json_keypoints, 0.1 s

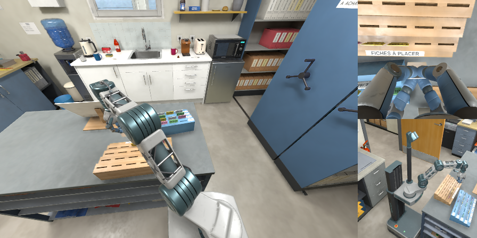R 502 436 176, 3 1 -100, 66 75 3, 3, tips 0 -10 157, 10 0 158, 0 11 157, -12 0 156. Base. Camera 21 156 703, 71 -6 -70, -9 -100 0
{"arm": {"points": [498.6, 435.0, 296.3, 494.4, 427.9, 176.0, 509.5, 445.0, 176.6], "thumb": [0.0, -10.4, 157.2], "index": [10.4, 0.0, 157.8], "middle": [0.0, 11.4, 157.3], "ring": [-11.9, 0.0, 156.4]}, "base": [0.0, 0.0, 0.000]}

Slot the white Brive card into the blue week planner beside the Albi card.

{"arm": {"points": [542.9, 410.5, 309.1, 543.6, 407.3, 188.8, 556.4, 422.5, 190.1], "thumb": [0.0, -0.9, 152.4], "index": [-5.4, 0.0, 149.1], "middle": [0.0, -2.9, 149.6], "ring": [0.7, 0.0, 149.6]}}
